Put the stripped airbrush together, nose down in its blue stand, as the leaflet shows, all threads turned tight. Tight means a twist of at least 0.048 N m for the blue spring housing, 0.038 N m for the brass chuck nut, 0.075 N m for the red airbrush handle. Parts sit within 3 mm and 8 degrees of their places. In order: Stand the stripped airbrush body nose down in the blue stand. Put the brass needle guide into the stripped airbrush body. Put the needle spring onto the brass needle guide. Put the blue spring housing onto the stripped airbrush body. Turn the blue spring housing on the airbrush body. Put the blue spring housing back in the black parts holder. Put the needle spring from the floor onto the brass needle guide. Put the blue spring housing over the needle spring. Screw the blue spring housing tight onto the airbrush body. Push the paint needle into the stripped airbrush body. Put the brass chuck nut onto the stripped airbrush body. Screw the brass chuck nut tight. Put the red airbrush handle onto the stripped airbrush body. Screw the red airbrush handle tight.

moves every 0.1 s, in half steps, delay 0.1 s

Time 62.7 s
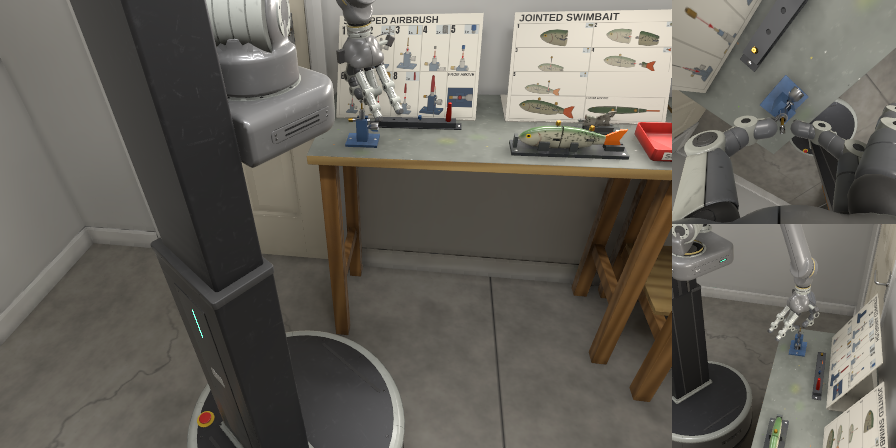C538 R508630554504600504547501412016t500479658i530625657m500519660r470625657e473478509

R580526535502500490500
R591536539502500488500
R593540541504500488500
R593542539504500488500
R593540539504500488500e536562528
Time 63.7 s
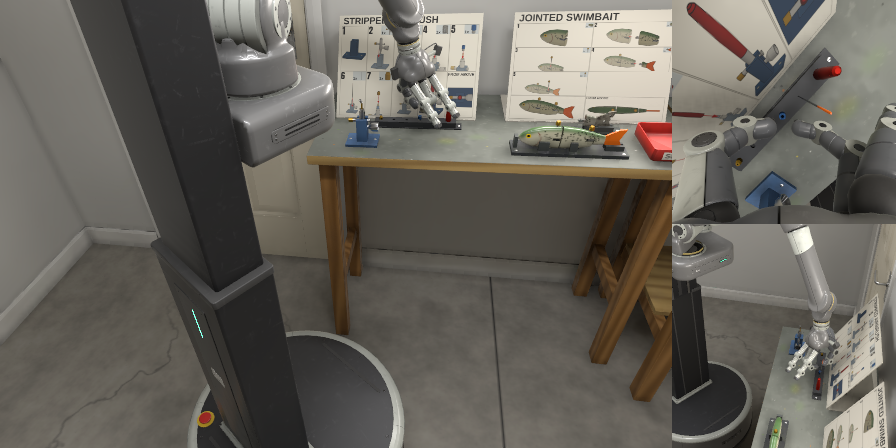C538 R549647571520598506547496412018t500479658i530625657m500520660r470625656e488504523

hold
hold
hold
hold
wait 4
R500504500
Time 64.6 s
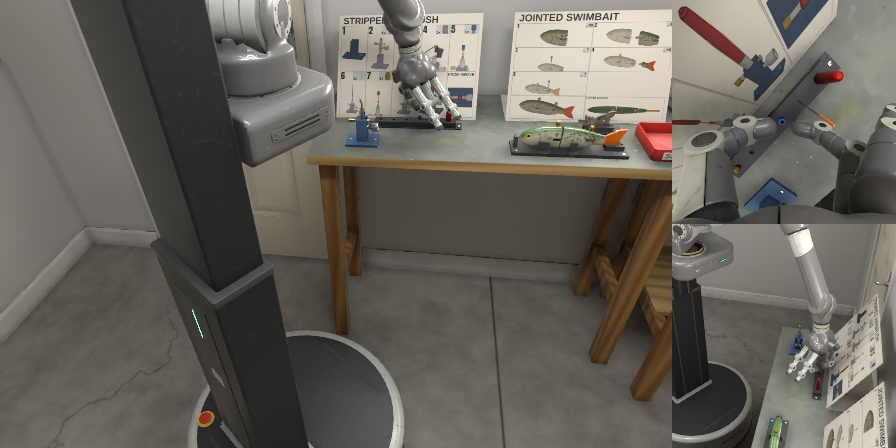C538 R549648572521598507547496412018t500479658i530625657m500520660r470625656e488505523

R500508500
R500512500500502500500
R500514500
R500518500
R500520498
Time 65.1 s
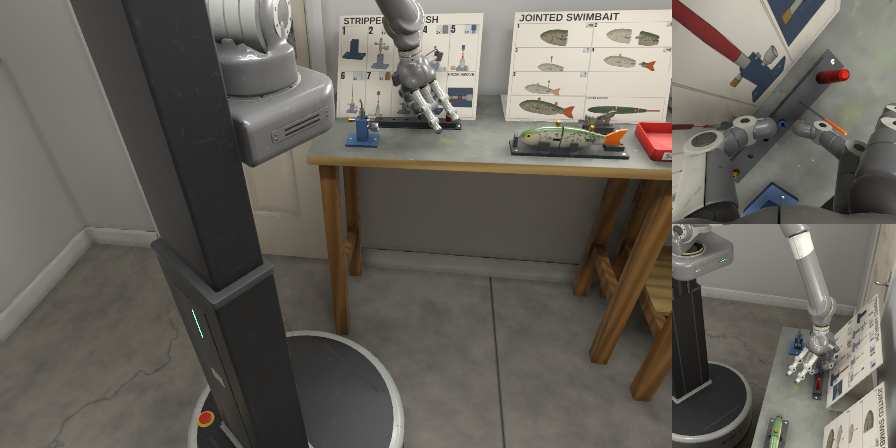C538 R549651572521598507546496411018t500479658i530625657m500520660r470625656e488508524

R498516498
R498510500
hold
R500502500
Rt500504500m500496500
Rt500505500m500495500
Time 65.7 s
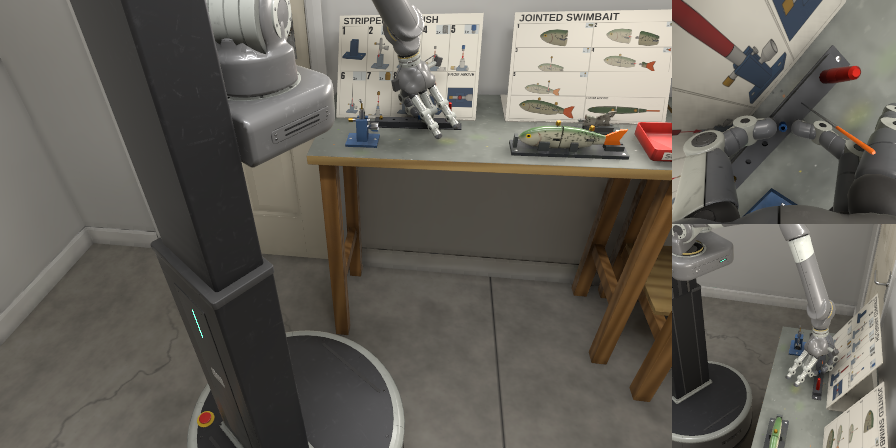C538 R549654572521598507546496411017t500479658i530625657m500520660r470625656e489510525

Rm500495500
Rt500504500m500495500
Rm500495500
Rt500499500m500499499r500499501
Rt500500499i500498502m500497498r500496503
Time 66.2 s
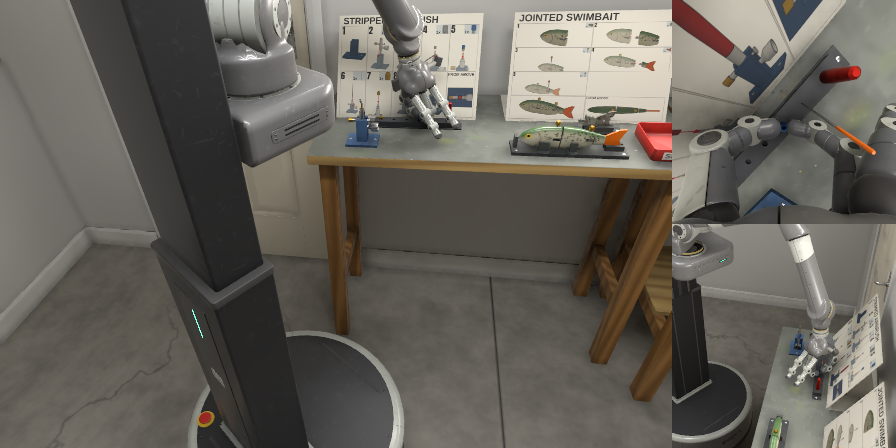C538 R549654572521598507546496411007t500484658i530625657m500514661r470625657e489510525

Rt500502498i500494505m500494496r500493506
Rt500503498i500491508m500493496r500493506
Rt500504498i500492507m500493497r500492506
Ri500492506r500492506
Rt500503499i500492506m500496499r500492506
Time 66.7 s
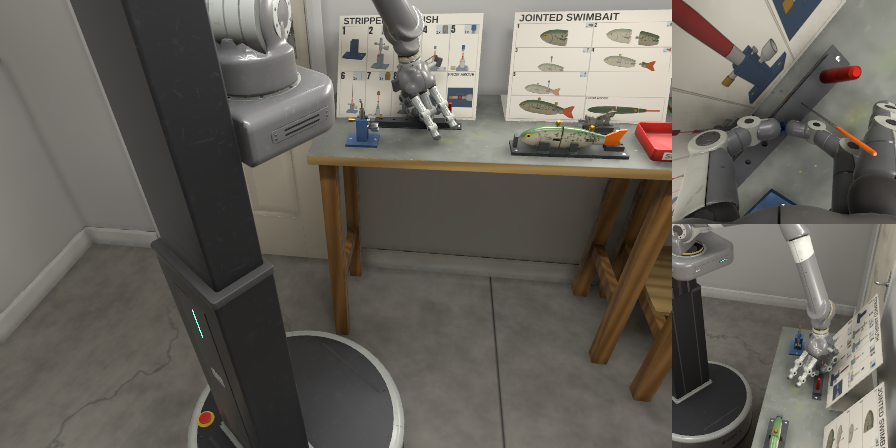C538 R549655572521598507546496411005t500483657i530616664m500512659r470615664e489510525

Rt500502500i500496502m500498500r500492505
Ri500502498m500498499r500493504
R500496500i500505497r500496502
R500492500500498500500i500507495
R498480498500492500500
